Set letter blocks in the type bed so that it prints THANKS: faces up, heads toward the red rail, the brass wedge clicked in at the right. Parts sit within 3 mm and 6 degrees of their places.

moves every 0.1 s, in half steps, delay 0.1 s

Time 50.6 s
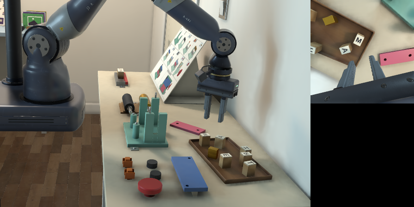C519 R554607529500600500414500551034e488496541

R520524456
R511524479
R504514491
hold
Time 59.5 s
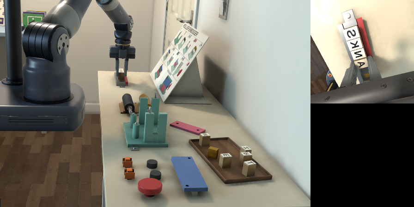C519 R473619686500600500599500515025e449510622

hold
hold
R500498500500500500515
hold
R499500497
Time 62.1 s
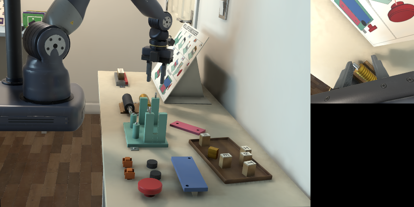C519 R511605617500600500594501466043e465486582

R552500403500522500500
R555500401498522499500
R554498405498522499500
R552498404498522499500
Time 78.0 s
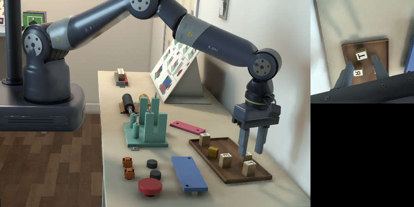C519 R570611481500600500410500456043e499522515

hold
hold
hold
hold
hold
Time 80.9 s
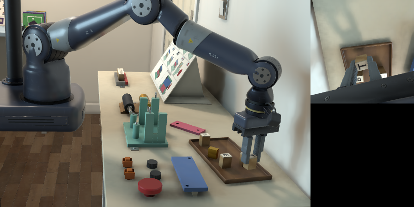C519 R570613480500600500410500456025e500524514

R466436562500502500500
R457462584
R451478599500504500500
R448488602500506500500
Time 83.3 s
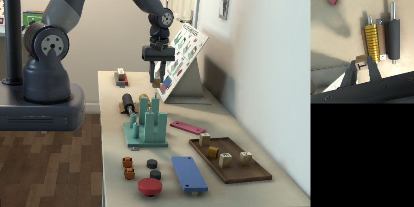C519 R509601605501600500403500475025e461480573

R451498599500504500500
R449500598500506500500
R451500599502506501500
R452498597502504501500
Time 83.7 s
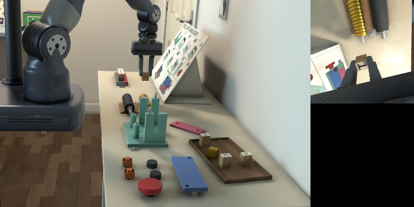C519 R498601626501600499402501479025e457482583

R451498599502504501500
R450500596502504501500
R451500594502506501500
R453502595
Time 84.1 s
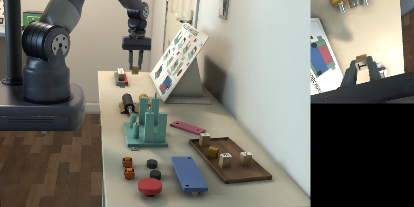C519 R487601649500600500402500482025e453486594

R453506595500504500500
R453512589500504500500
R460520577502504501500
R470526559
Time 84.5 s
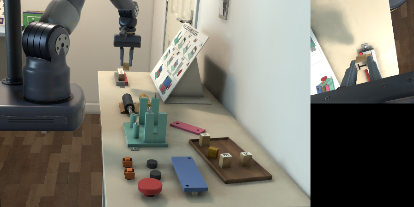C519 R477603669501600499401500485025e449493606

R481528537
R491524518
R496514505
hold
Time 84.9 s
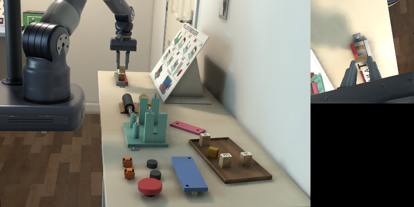C519 R474609677500600500401500486025e448499613

hold
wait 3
R502498496
hold
hold
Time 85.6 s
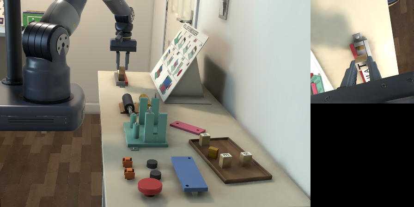C519 R474609676500600500401500486025e449500613

hold
R499516497
R501532498
R501534498
R501524498
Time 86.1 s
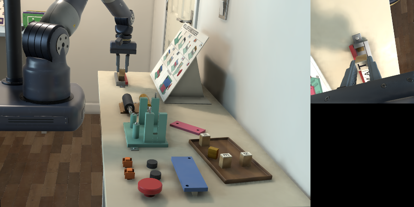C519 R474613676500600500401500486025e449501615

R499520497
R498516499
R498512504
R498508506
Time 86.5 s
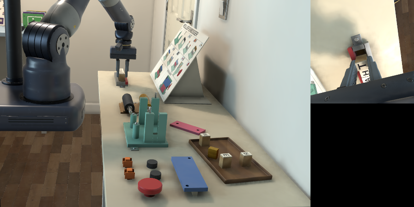C519 R474617676500600500401500486025e450504617

R499504502
hold
hold
R501498498500500500515
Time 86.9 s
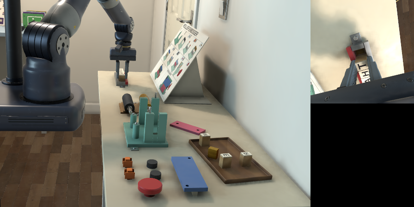C519 R474619677500600500401500486025e450505618

hold
hold
hold
hold
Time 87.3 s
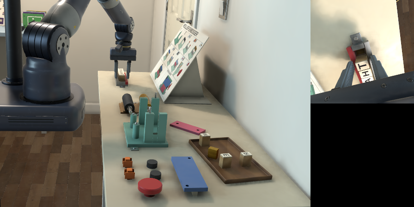C519 R474619677500600500401500486040e450505618

hold
R498476499
R499452497
R501424492
R506408485500502500500
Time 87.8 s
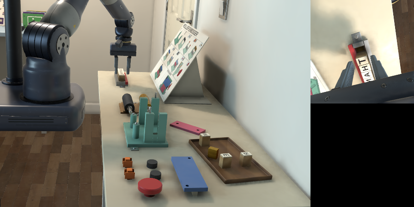C519 R474612677500600500401500486040e449502616

R513400468500506500500
R520408452500508500500
R528420431500508500500
R535440415497510501500
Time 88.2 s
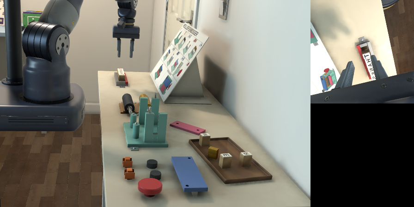C519 R477592669500600501400500490040e447491605

R540462406497510501500
R542478403500510500500
R542488401500510500500
R543494399498510499500
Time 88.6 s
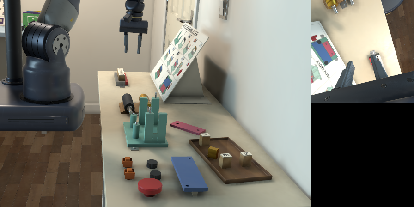C519 R486584649500600501400500498040e448482590

R543500399498510499500
R544500397500510500500
R541498398500510500500
R541498398498510499500
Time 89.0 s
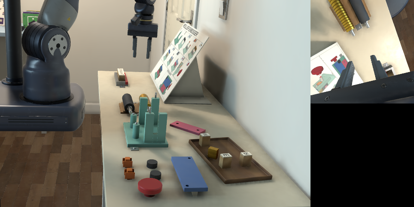C519 R495584627499600501400499506040e448477578

R544498397498510499500
R543498399498510499500
R544500397498510499500
R544500397500510500500
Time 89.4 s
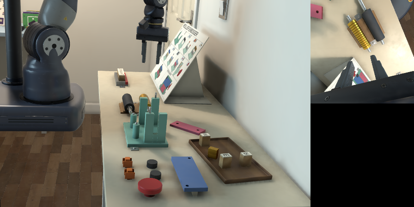C519 R505584605500600500401500513040e449475568

R544500397500512500500
R543498399499512497500
R544498397499510497500
R545498395498510499500
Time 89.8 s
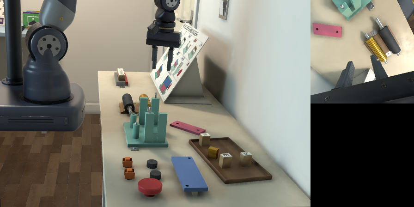C519 R514584583500600501402500522040e451474561

R544500397498510499500
R543500399498510499500
R543500399498510499500
R546498398498510499500
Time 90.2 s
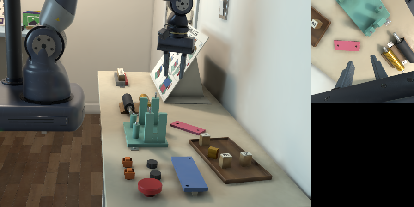C519 R523584560500600500404500529040e455475554

R545500400500510500500
R542500401500510500500
R544500397498510499500
R542500401498510499500
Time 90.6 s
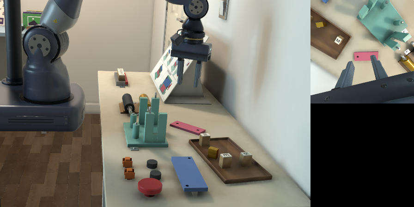C519 R533584538500600501407500537040e463478547

R542508401498510499500
R542516403498510499500
R540530406498510499500
R537546414500510500500
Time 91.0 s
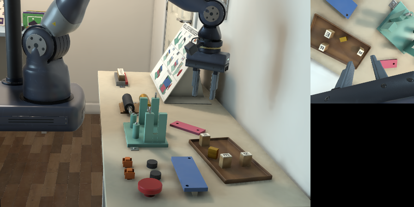C519 R542587516500600500410500544040e472484538

R529566430500510500500
R521580448498508499500
R514580465498506499500
R508570481499504497500
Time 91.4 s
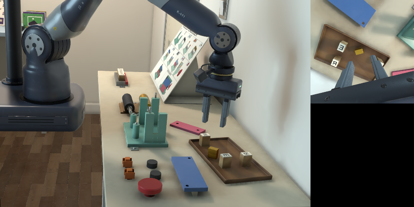C519 R548602502499600500413499549040e483494528

R502552494
R500536500
R499518502500500500500
hold
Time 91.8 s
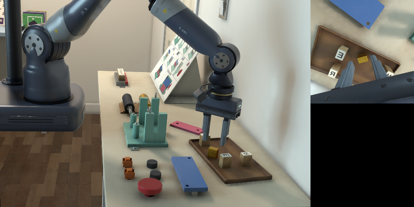C519 R549612501500600500414500551040e488501525

R498498499
R498498499
hold
hold
R497498501
R497498503
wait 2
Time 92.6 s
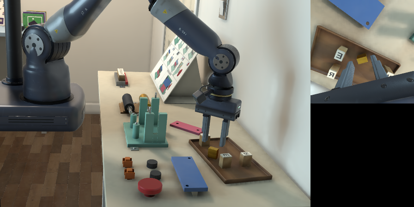C519 R549613501500600500414500551040e488501525

hold
R499516502
R501530503
R499534502
R497528501
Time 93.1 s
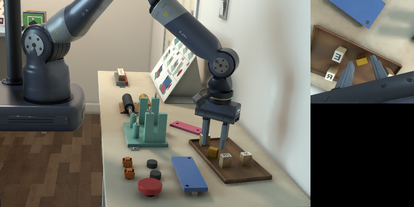C519 R549616501500600500414500551040e490503525

R497514501
hold
hold
R498500499500500500460
hold
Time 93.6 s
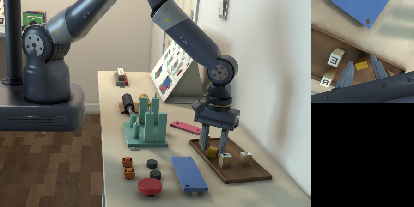C519 R549620501500600500414500551040e491504524

hold
hold
hold
hold
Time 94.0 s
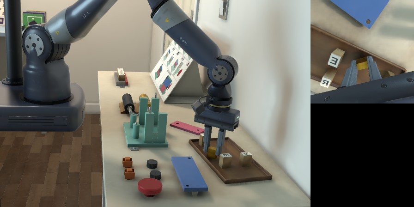C519 R549620501500600500414500551024e491505524

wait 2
R500476500
R499450502
R497422503
R494404510500498500500
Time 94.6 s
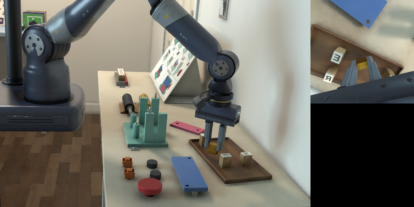C519 R549615501500600500414500551024e489502525

R486396529500496500500
R476408549500494500500
R467426571500492500500
R461446586500490500500
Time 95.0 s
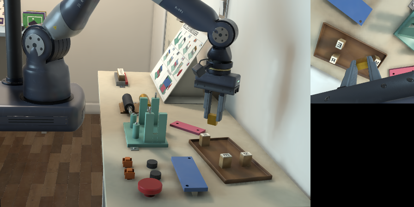C519 R547595507500600500412501548024e479491531

R457464595500490500500
R456480599502490501500
R454492602502488501500
R455496600502488501500
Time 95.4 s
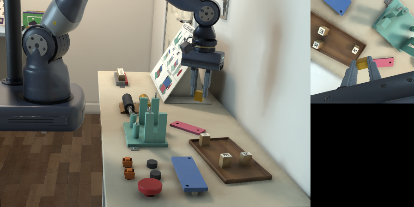C519 R538586527501600500409501541024e468481541

R455498600502490501500
R455498600500490500500
R452500602500488500500
R454498602502488501500
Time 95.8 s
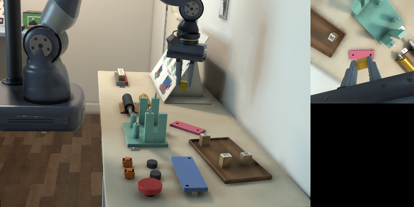C519 R528586549500600499406501534024e460477550

R454498602502490501500
R455498600502490501500
R455500600502488501500
R455500600502488501500
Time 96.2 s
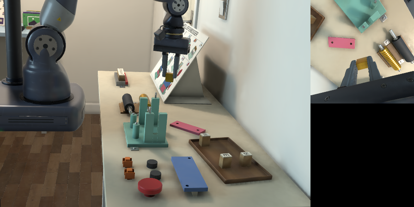C519 R518586572500600499403500525024e454475557

R455500600500490500500
R457498601500490500500
R456498603502488501500
R456498599502488501500
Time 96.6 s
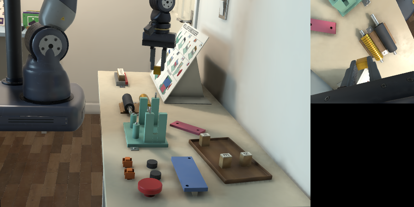C519 R508586594501600499401501517024e450474564

R456500599502490501500
R456500603502490501500
R456498603502488501500
R455498600502488501500
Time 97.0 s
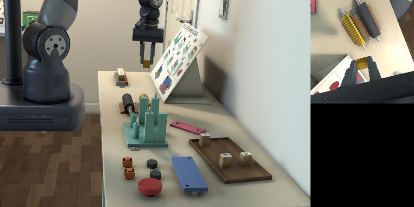C519 R499586616500600499400500509024e449476572

R455498600502490501500
R454500602502490501500
R455502600502488501500
R458506597502488501500
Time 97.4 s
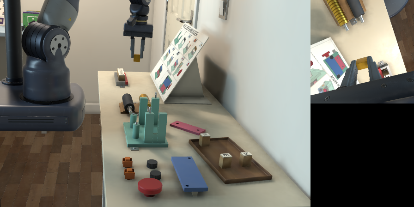C519 R489586639500600499400500500024e448479583

R458516599500490500500
R460528594500490500500
R462548584502490501500
R468562569502490501500
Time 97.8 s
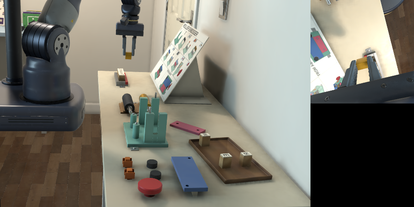C519 R480590660500600499400500492024e447486597

R479568547502492501500
R489566526
R496552509
R498536504
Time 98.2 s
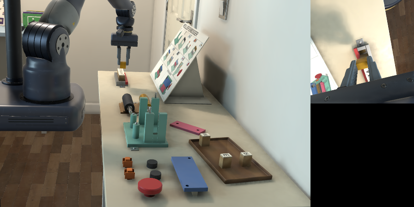C519 R475604672500600499401500487024e448495609

R498518499
hold
hold
R501498498
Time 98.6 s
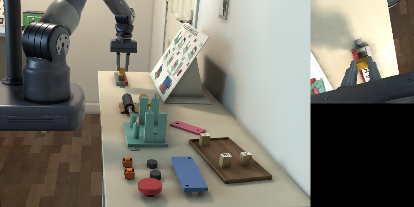C519 R474609672500600500401500487024e449498611

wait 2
R502498496
hold
R500498496
hold
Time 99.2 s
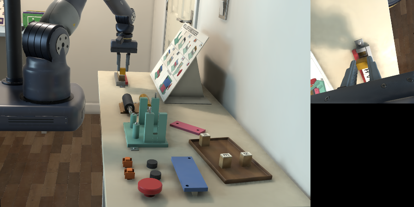C519 R475609672500600500401500487024e449498611

hold
hold
R500514500500498500500
R498528499500496500500
R498530499
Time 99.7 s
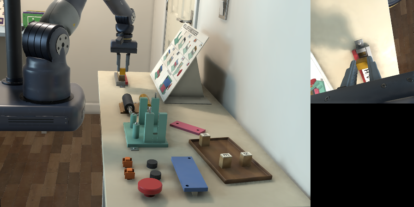C519 R475611672500600500401500486024e449498612

R499520497
R499516497
R499514497
R501514498
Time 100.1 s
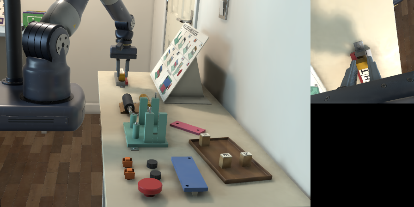C519 R474616672500600500401500485024e450501614

R501512498
hold
hold
R498506499
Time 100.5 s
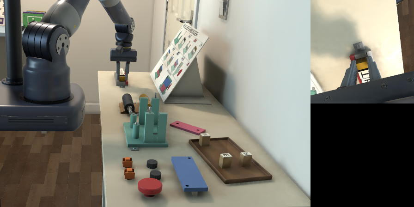C519 R475619672500600500401500485024e451502615

R498512499
R499514497
R499518497
hold
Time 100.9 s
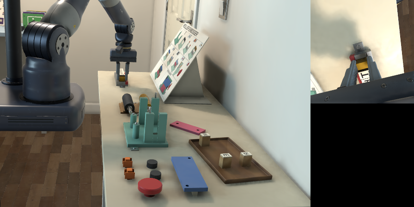C519 R475619672500600500401500485024e451503615

hold
R500504500
R500496500
R500492500
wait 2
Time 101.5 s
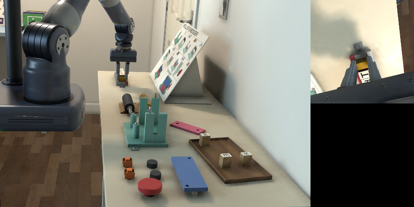C519 R475619672500600500401500485024e451503615

R500494500500500500516
hold
R499494497
hold
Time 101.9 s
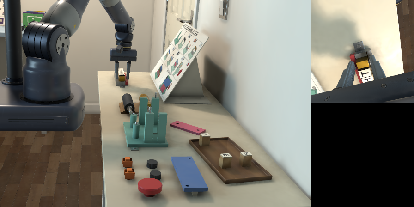C519 R475618672500600500401500485040e451502615

R499488497
R499468497
R498442506
R494420515
